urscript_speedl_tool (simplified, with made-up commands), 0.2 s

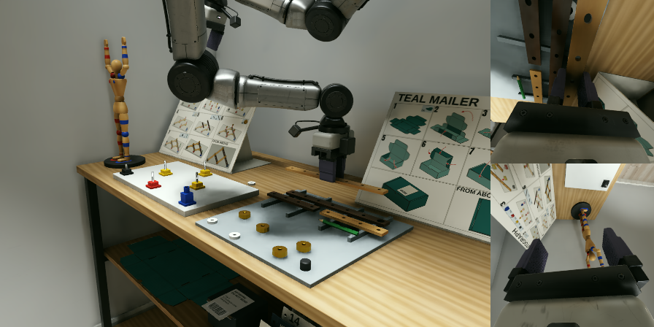R -127 -60 1193, -35 93 14, -50 -6 -86, 94. L 201 253 858, 0 100 0, 73 0 68, 23. Camera 336, 0 25 97, 100 1 0

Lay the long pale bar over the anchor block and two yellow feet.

right: speedl(in_tool([0.000, 0.000, 0.000, 0.00, 0.00, 0.00]), a=5)
right: rq_move(0)
left: speedl(in_tool([0.230, -0.072, -0.036, 0.00, 0.00, -0.39]), a=5)
left: rq_move(255)
